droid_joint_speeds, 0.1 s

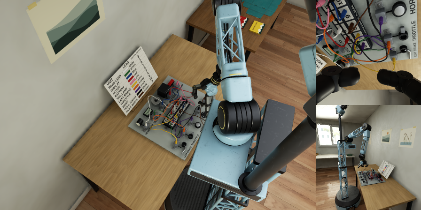R joints 63 64 -13 123 -101 -39 -118, 268 -350 249, 35 35 -87, -81 57 -10, 24, tips 0 -24 158, 30 125 157, 0 23 160, -30 125 157. Torso joints 941. Base. Camera 168 583 1657, 19 -49 -85, -93 -38 0

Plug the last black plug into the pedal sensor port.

[-0.23, -0.12, 0.22, 0.42, 0.47, 0.23, -0.23, 0.85, 0.000, 0.000, 0.000, 0.000, 0.000, 0.000, 0.000, 0.000, 0.000, 0.000, 0.000, 0.000, 0.000, 0.000, 0.000, 0.00]
